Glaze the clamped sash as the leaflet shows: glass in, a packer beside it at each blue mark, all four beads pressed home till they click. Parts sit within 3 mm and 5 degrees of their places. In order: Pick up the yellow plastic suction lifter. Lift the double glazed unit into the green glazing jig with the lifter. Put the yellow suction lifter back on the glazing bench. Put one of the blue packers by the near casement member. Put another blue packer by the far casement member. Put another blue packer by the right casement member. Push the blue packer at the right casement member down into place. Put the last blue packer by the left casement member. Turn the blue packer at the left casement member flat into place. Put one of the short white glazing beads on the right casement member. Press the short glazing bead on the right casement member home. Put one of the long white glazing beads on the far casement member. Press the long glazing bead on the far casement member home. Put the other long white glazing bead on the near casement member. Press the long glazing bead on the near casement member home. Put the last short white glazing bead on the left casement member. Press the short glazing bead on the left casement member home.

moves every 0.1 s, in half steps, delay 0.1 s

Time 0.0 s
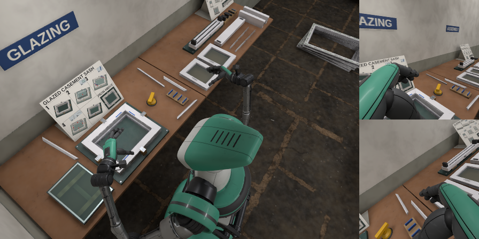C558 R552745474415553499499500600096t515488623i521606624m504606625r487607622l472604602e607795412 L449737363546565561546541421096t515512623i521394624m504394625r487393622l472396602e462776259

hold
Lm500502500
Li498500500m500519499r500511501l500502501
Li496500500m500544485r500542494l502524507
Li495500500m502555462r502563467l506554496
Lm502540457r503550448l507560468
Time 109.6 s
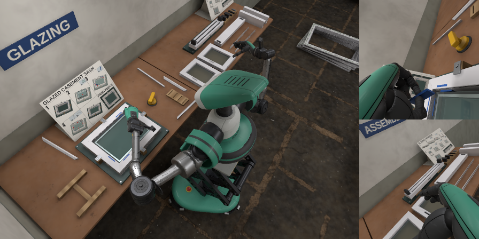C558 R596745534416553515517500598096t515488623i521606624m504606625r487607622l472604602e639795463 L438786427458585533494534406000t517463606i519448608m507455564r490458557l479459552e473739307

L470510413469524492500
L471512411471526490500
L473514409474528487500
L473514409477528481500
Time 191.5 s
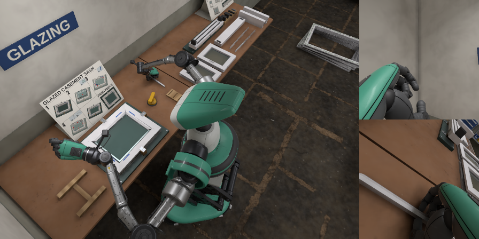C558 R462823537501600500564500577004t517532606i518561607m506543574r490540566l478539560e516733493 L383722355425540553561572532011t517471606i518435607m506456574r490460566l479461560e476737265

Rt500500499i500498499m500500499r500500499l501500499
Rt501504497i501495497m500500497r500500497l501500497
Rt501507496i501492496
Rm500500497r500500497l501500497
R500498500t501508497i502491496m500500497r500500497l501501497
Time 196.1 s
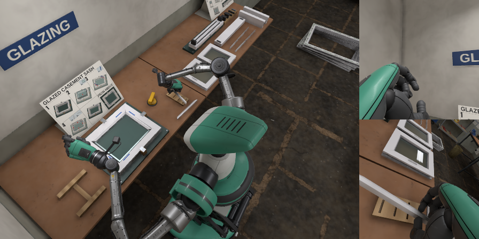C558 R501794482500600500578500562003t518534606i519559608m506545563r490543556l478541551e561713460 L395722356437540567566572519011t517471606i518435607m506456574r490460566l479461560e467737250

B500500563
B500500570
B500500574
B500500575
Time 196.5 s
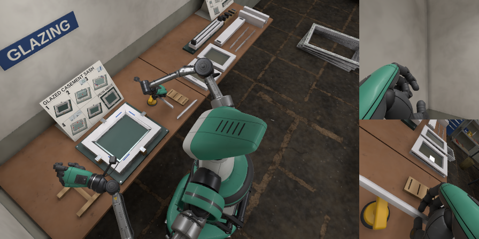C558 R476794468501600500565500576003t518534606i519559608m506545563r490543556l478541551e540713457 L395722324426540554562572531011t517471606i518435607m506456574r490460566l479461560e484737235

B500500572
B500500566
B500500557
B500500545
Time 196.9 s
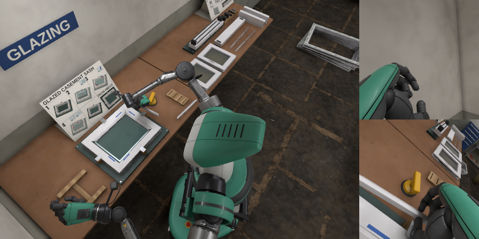C558 R451794448501600500548500587003t518534606i519559608m506545563r490543556l478541551e515713450 L402722290417540538554572543011t517471606i518435607m506456574r490460566l479461560e508737221

B500500531
B500500516
hold
hold
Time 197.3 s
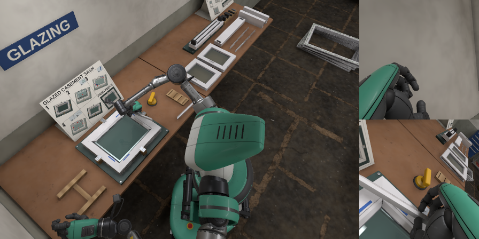C558 R443794439501600500542499591003t518534606i519559608m506545563r490543556l478541551e505713445 L406722278414540532551572547011t517471606i518435607m506456574r490460566l479461560e519737216

hold
L500500500
hold
hold
R502500492500492500500
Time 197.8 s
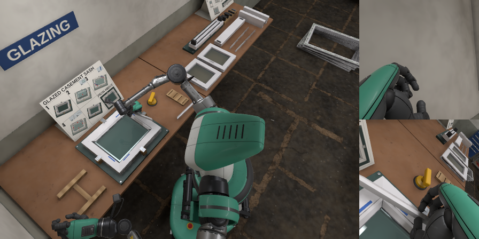C558 R443794439501600500542500591003t518534606i519559608m506545563r490543556l478541551e505713445 L406722278414540532551572547011t517471606i518435607m506456574r490460566l479461560e519737216

R503500484500484500500
R505498474500476500500
R506498469500470500500
R507500467500468500500
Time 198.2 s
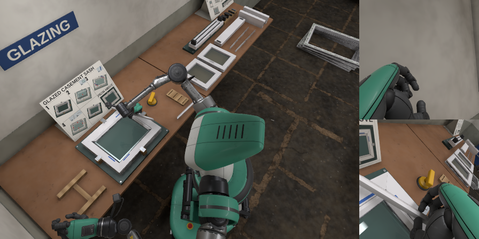C558 R444794435501600500529500596003t518534606i519559608m506545563r490543556l478541551e506712445 L406722278414540532551572547011t517471606i518435607m506456574r490460566l479461560e519737216

R507502467500466500500
R505500466500466500500
R505500466500466500500
R505502466500468500500
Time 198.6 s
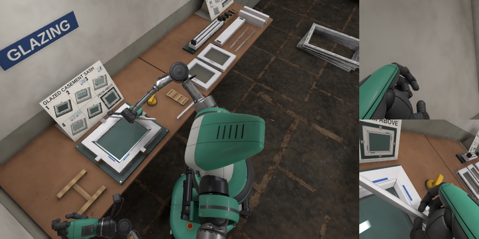C558 R445794428501600500505500600003t518534606i519559608m506545563r490543556l478541551e507710446 L406722278414540532551572547011t517471606i518435607m506456574r490460566l479461560e519737216

R507502467500468500500
R507502467500466500500
R506502469500466500500t500506498
R506502469500468500500
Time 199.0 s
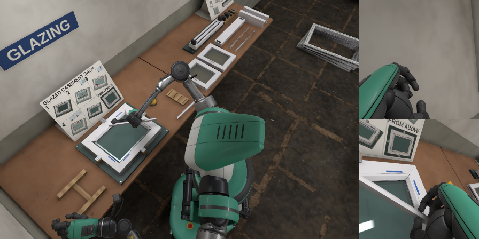C558 R446795420500600501478500597003t518534606i519559608m506545563r490543556l478541551e509709446 L406722278414540532551572547011t517471606i518435607m506456574r490460566l479461560e519737216

R507502467500468500500
R507504467500466500500
R505506466500466500500
R504506468500468500500
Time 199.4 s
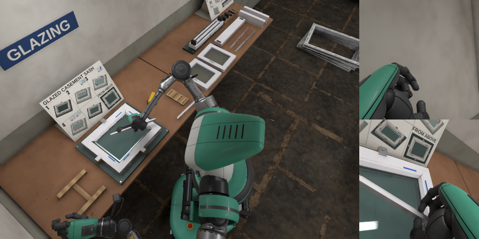C558 R447795414500600501457500590003t518533606i519559608m506545563r490543556l478541551e510708446 L406722278414540532551572547011t517471606i518435607m506456574r490460566l479461560e519737216

R506504469500468500500
R507506467500466500500e504508509
R507508467500466500500e504508509
R506508469500466500500e503504505
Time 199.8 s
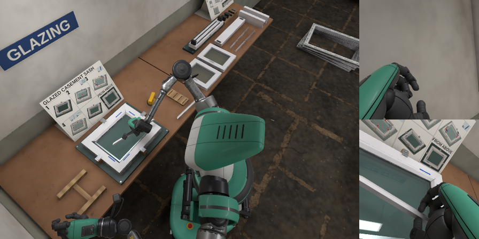C558 R448797407500600501437500578003t518533606i519559608m506545563r490543556l478541551e510708447 L406722278414540532551572547011t517471606i518435607m506456574r490460566l479461560e519737216

R506510469498468500500
R503508472498472500500
R504512478500476500500
R503514482500484500500
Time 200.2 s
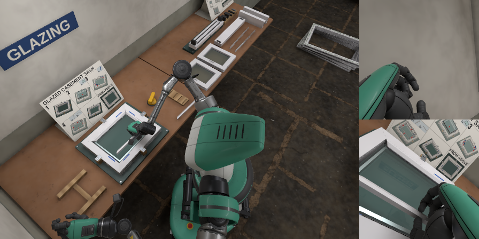C558 R449799400500600501420500560003t518533606i519559608m506545563r490543556l478541551e510709447 L406722278414540532551572547011t517471606i518435607m506456574r490460566l479461560e519737216

R503518484500492500500
R502512490
R501504496
hold
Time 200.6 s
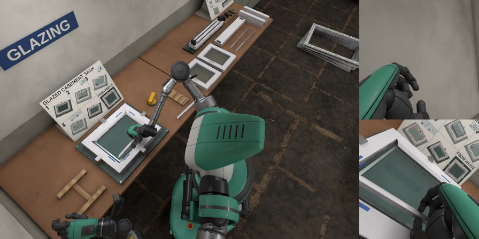C558 R450802398500600501418500557003t518533606i519559608m506545563r490543556l478541551e509709446 L406723278414540532551572547011t517471606i518435607m506456574r490460566l479461560e519737216

hold
R503508493495502493500e495514503
R505516483494504489500e487526504
R505518483494504489500e484526499
R503516486497502493500
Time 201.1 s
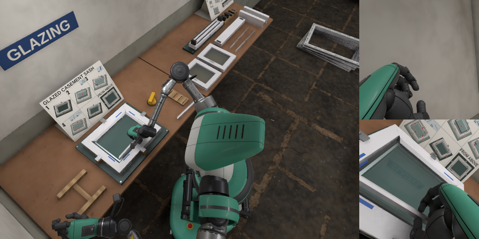C558 R450804396504600498419505558004t518533606i519559608m506545563r490543556l478541551e507712447 L406723278414540532551572547011t517471606i518435607m506456574r490460566l479461560e519737216

R502512488498500498500
R500510492
R497504493
R497500495
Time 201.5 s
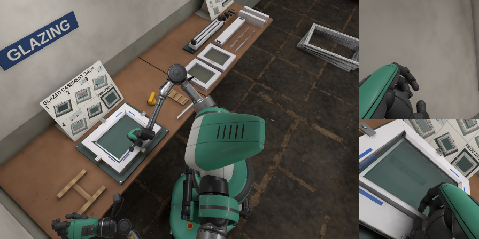C558 R451806394507600497420508559004t518533606i519559608m506545563r490543556l478541551e505714445 L406722278414540532551572547011t517471606i518435607m506456574r490460566l479461560e519737216

hold
R498500498
hold
hold
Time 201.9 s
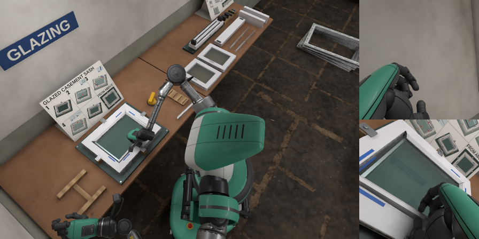C558 R450807393507600497420508559004t518533606i519559608m506545563r490543556l478541551e504714445 L406722278414540532551572547011t517471606i518435607m506456574r490460566l479461560e519737216

Rt500505498i501492495
Rt500502499i500497498
Rt500499500i500501500
Rt500498500i500501500
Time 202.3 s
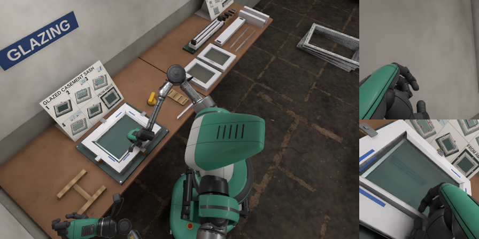C558 R450807393507600497420508559004t517533606i518559608m506545563r490543556l478541551e504714444 L406722278414540532551572547011t517471606i518435607m506456574r490460566l479461560e519737216

Rt500497501i500502500
Rt500497500i500503500
Rt500497500i500504500m500499503r500499502l500499501
hold
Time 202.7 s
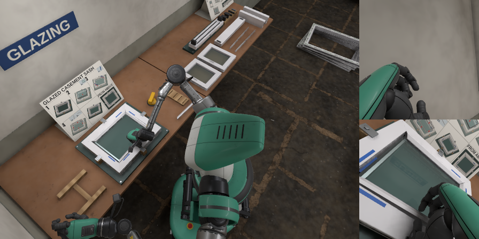C558 R450807393507600497420508559009t517530606i518563608m506545564r490542556l478541551e504714444 L406722278414540532551572547011t517471606i518435607m506456574r490460566l479461560e519737216

Rm500499505r500499504l500499503
Rm500500506r500499503
R502498500i499501500m500500506r500499507l501499506
R506496501495500495500m500500505r500499505
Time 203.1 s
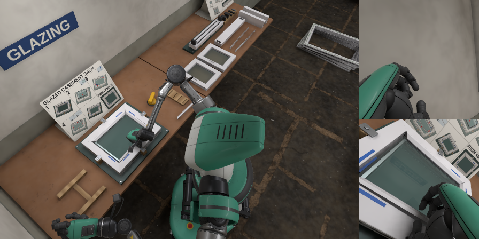C558 R450807393507600497420508559010t517529606i518564608m506544570r490541560l478540554e504714444 L406722278414540532551572547011t517471606i518435607m506456574r490460566l479461560e519737216

R508494502488498489500r500500504
R504494503483498482500r500500502l500500502
R502494500480500476500m500500501
R503498496487500481500
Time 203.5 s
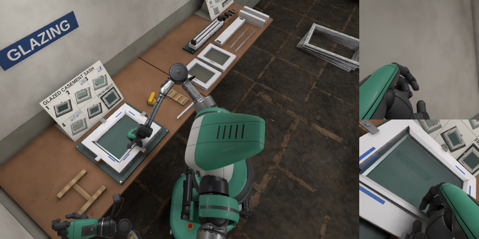C558 R452806393517598488421521557011t517529606i517565608m506544573r490540565l479539559e507715447 L406722278414540532551572547011t517471606i518435607m506456574r490460566l479461560e519737216

R505502493495500493500
R505502493
R505502493
R505504493
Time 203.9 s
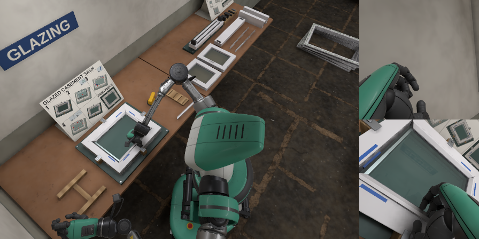C558 R452806392522596484422527556011t517529606i517566608m506544574r490540566l479539559e507715448 L406722278414540532551572547011t517471606i518435607m506456574r490460566l479461560e519737216

R505504493i500498500
R507498493i500497500
R509494494
R516492491i501495500
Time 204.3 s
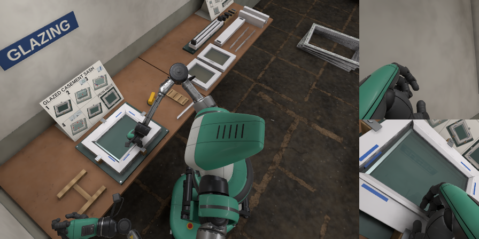C558 R453805391522596484422527557012t517528606i517568608m506544574r490540566l479539559e507715448 L406723279414540532551572547011t517471606i518435607m506456574r490460566l479461560e519737216

R520494490i501494499
R518504491
R513516494i501493499
R509526498
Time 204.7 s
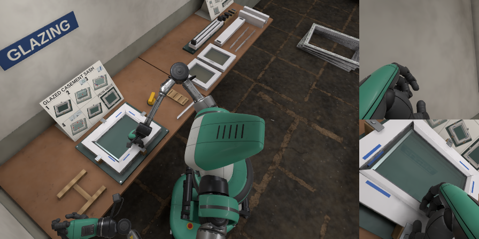C558 R455804390521596484422526557011t517528606i518565606m506544574r490540566l479539559e508714448 L406722278414540532551572547011t517471606i518435607m506456574r490460566l479461560e519737216

R509534498
R511538496
R513542494i499501505
Ri498503508
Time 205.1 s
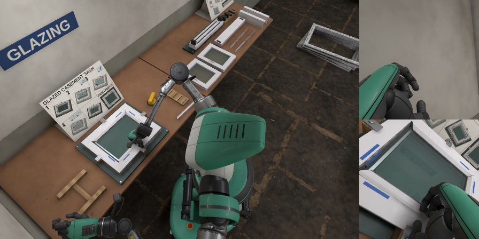C558 R454806391519597484422525557008t517528606i519560601m506544574r490540566l479539559e507715448 L406722279414540532550573547011t517471606i518435607m506456574r490460566l479461560e519736216

R516534491
Ri498505511
Ri497506512
R518528489i497508513
R518514489i497508513
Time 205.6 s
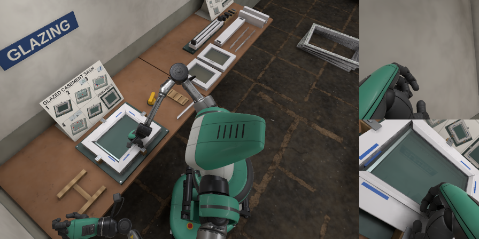C558 R453806391519597484422525557008t517529606i519559599m506544574r490540566l479539559e507715448 L406722279414540532551572547011t517471606i518435607m506456574r490460566l479461560e519737216

R518500489i497509513
R516494493i497509512
R511494498i498507509
R499494506
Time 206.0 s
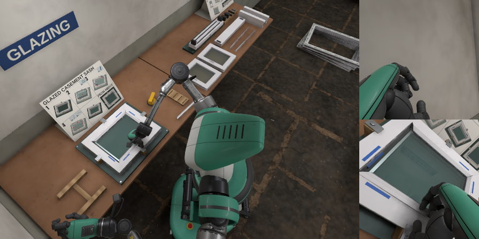C558 R454803390520597484422526557011t517529606i517566608m506544574r490540566l479539559e508714448 L406723278414540532551572547011t517471606i518435607m506456574r490460566l479461560e519737216

R489494512i499504503
R489496512i499502501
Ri499501499
Ri500498497
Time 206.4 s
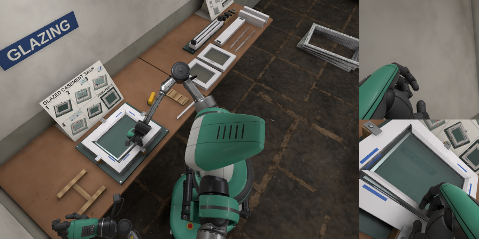C558 R453802392522596484422527556013t517528606i516570614m506544574r490540566l479539559e509713448 L406722278414540532551572547011t517471606i518435607m506456574r490460566l479461560e519737216

Ri501496495
R496500497498500498500
R480500490495500495500
R459502478494500491500i500499499
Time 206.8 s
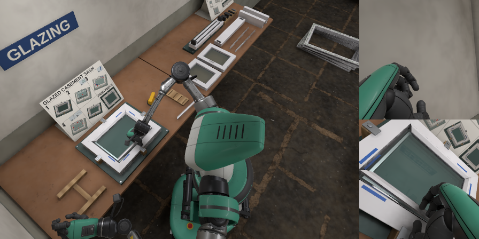C558 R453802392523596484422528556011t517528606i517566609m506544574r490540566l479539559e509713448 L406722278414540532550572547011t517471606i518435607m506456574r490460566l479461560e519737216

R451508470492500488500
R451516470492500488500
R465520479
R484522487
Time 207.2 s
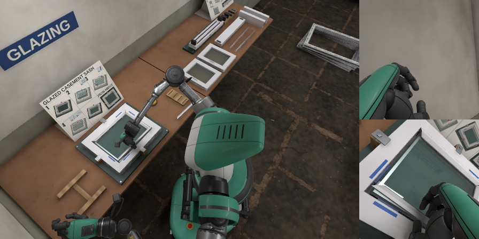C558 R443804386531593478425538554011t517529606i517566608m506544574r490540566l479539559e499716441 L406722278414540532551572547011t517471606i518435607m506456574r490460566l479461560e519737216

R498516491
R504510491e496512501
R508504489e498508502
R511502488e498500498
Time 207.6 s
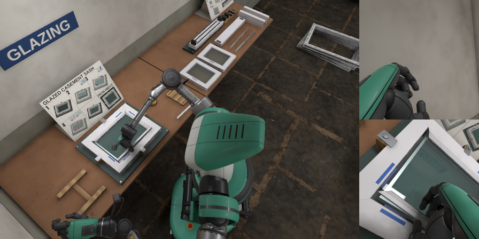C558 R442807384530593478425538554011t517529606i517566608m506544574r490540566l479539559e498718440 L406722278414540532551572547011t517471606i518435607m506456574r490460566l479461560e519737216

R511500488
R511500488
R508498489
R506500491
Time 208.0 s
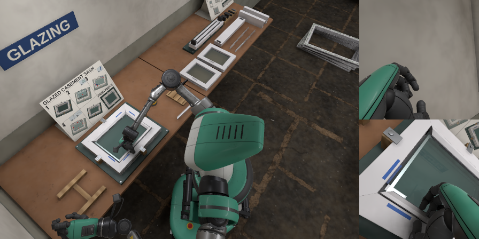C558 R444807382530593478425537554011t517529606i517566608m506544574r490540566l479539559e498717439 L406722278414540532551572547011t517471606i518435607m506456574r490460566l479461560e519737216

R502500490
R500500488i500497499
R498500487i501496499
hold
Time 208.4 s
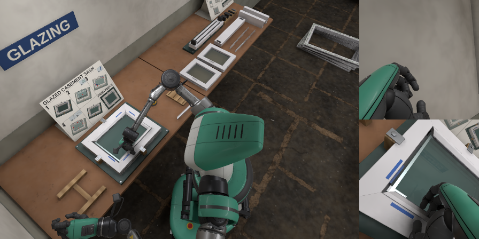C558 R444807380530593478425537555012t517528606i517568609m506544574r490540566l479539559e496717437 L406722279414540532551572547011t517471606i518435607m506456574r490460566l479461560e519737216

R498498498i501494498
R497494504
R501484515i501494498
R508476522i501495498
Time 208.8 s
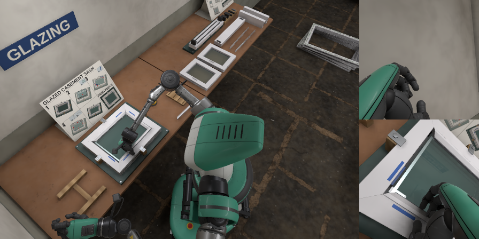C558 R443806380530593478425538554011t517528606i518566608m506544574r490540566l479539559e497716438 L406722278414540532551572547011t517471606i518435607m506456574r490460566l479461560e519737216

R509482518
Ri499501501
Ri499503501
hold
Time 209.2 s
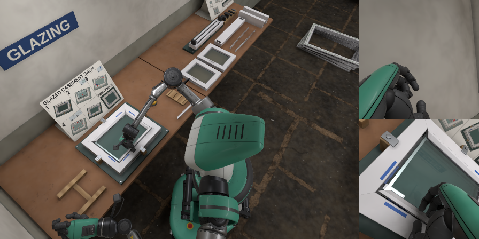C558 R444803383530593478425537554009t517529606i518562607m506544574r490540566l479539559e499715440 L406722278414540532550572547011t517471606i518435607m506456574r490460566l479461560e519737216

hold
R500498500
hold
R500496500
hold
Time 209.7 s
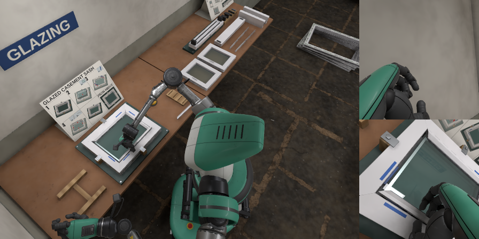C558 R444803383530593478425537554010t517529606i518565607m506544574r490540566l479539559e499715440 L406722278414540532551572547011t517471606i518435607m506456574r490460566l479461560e519737216

hold
R500500500
hold
R504494519500494502500
R514486554503482505500
R522484576505472505500
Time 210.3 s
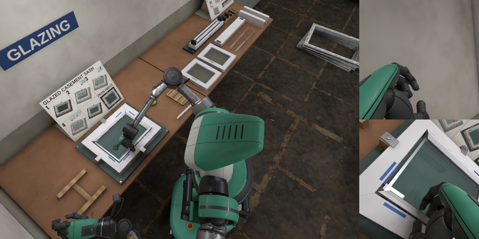C558 R444802386530593479423537552010t517529606i518565607m506544574r490540566l479539559e503715444 L406723278414540532551572547011t517471606i518435607m506456574r490460566l479461560e519737216

R526490576503466505500
R525496570502462502500
R525500568502460500500
R525502568502460500500
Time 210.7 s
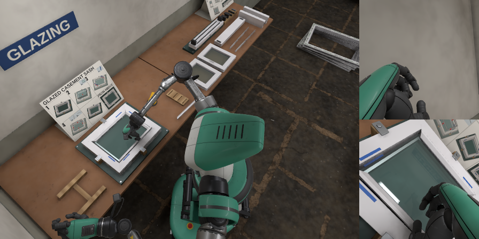C558 R449800399531594487412533534011t517529606i518565607m506544574r490540566l479539559e514717454 L406722279414540532551572547011t517471606i518435607m506456574r490460566l479461560e519737216

R525502570500462502500
R527502570500462502500
R527504569502462500500
R525508558502466502500
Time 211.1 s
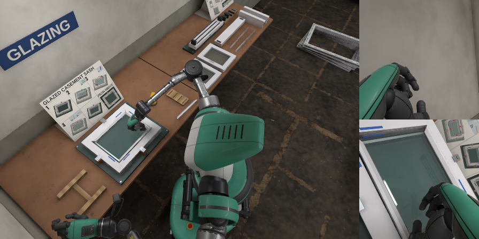C558 R455801414532595496406532508011t517529606i518565607m506544574r490540566l479539559e529724463 L406722278414540532551572547011t517471606i518435607m506456574r490460566l479461560e519737216

R522516543502476502500
R519522528501486504500
R517526516501494504500
R515524509
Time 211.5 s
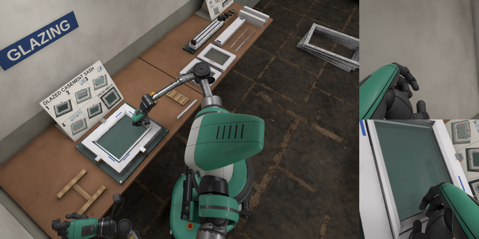C558 R460805424529596502405529490011t517529606i518565607m506544574r490540566l479539559e541734468 L406722278414540532551572547011t517471606i518435607m506456574r490460566l479461560e519737216

R511518508500500502500
R506508509
R508506510
R509506514i500500501
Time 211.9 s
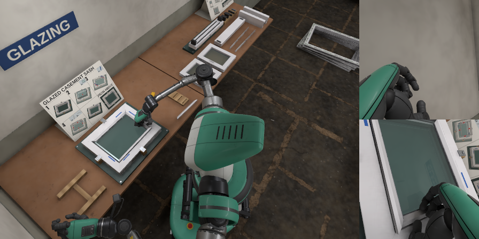C558 R461807425527596502404527490011t517529606i518565607m506544574r490540566l479539559e543736468 L406722278414540532551572547011t517471606i518435607m506456574r490460566l479461560e519737216

R511506516
R511506516i499499502
Ri499498502
hold
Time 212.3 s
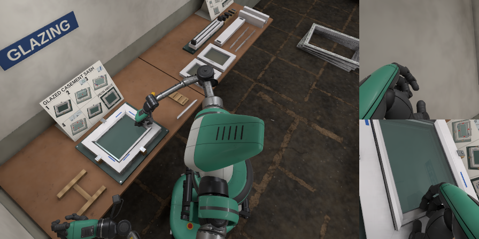C558 R462807426526596502404526489012t517529606i518567607m506544574r490540566l479539559e545738469 L406723277414540532551572547011t517471606i518435607m506456574r490460566l479461560e519737216

Ri499496502
hold
R504506509
R500500502i498495502
R489490492501510496500
R480476480500522492500
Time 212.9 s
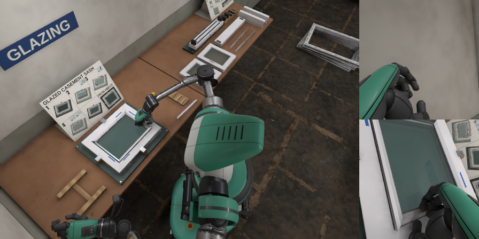C558 R462806426527596503404527489011t517528606i517566609m506544574r490540566l479539559e545737468 L406723278414540532551572547011t517471606i518435607m506456574r490460566l479461560e519737216

R474470464499532494500i499499499e444456485
R478480457500536498500i500501498
R484492454500538500500i500502498
R487496453500538502500
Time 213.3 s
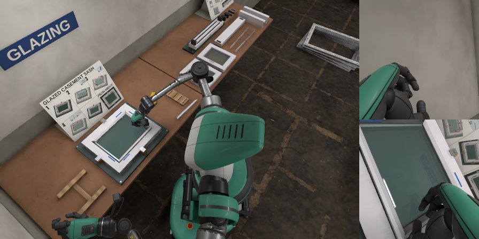C558 R457802418530595496406531512010t517529606i518564608m506544574r490540566l479539559e532727465 L406722278414540532551572547011t517471606i518435607m506456574r490460566l479461560e519737216

R489498453500538502500i500501500
R489500453500538502500
R489500453500536502500
R491502453500534502500
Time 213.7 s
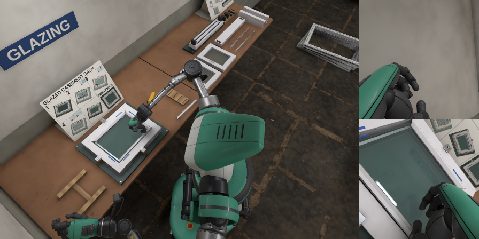C558 R454802408527595488412530537011t517529606i518565608m506544574r490540566l479539559e522720459 L406722278414540532551572547011t517471606i518435607m506456574r490460566l479461560e519737216

R492506458500528502500
R493510462500518502500e460494474
R493510464500514502500
R494510466502512502500
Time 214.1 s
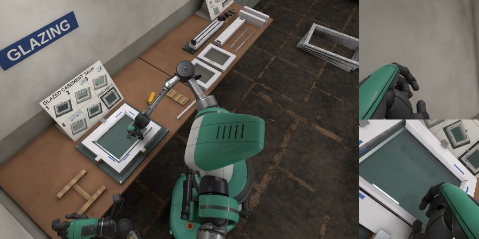C558 R453803400524596484419529551011t517529606i518565608m506544574r490540566l479539559e515718455 L406722278414540532551572547011t517471606i518435607m506456574r490460566l479461560e519737216

R497510473502508500500
R496504487500504500500
hold
R502500502
